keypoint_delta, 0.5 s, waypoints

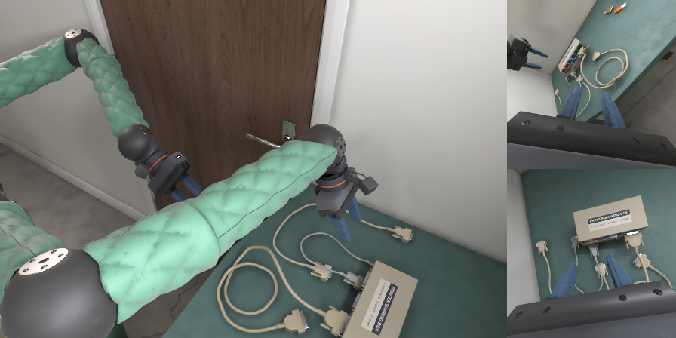R 208 673 503, 38 90 -23, -52 0 -85, 52. L -136 704 596, 71 48 -51, -60 79 -10, 36. Camera 883, 0 70 71, 100 0 0

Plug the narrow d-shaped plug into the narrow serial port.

done
